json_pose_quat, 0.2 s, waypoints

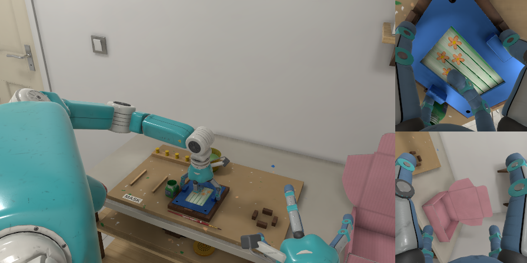R 438 -284 361, 59 78 -22, 78 -48 40, 126, tips 0 -73 123, 72 0 123, 0 72 123, -72 0 123. L 493 227 48, 6 10 -99, 64 -77 -3, 116, tips 0 63 119, 73 0 123, 0 -66 122, 12 0 103. Base. Camera 104 -590 771, 37 80 -48, 91 -41 1
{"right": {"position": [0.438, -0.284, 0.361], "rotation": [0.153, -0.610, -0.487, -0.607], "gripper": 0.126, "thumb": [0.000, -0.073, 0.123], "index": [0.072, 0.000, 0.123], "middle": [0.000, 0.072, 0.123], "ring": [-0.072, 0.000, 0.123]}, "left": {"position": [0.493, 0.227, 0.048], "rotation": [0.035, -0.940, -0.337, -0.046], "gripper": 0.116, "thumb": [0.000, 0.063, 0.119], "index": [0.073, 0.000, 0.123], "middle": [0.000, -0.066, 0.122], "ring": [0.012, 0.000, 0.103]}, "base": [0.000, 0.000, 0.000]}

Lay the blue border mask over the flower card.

{"left": {"position": [0.492, 0.228, 0.046], "rotation": [0.040, -0.940, -0.337, -0.043], "gripper": 0.126, "thumb": [0.000, 0.072, 0.119], "middle": [0.000, -0.067, 0.124]}}
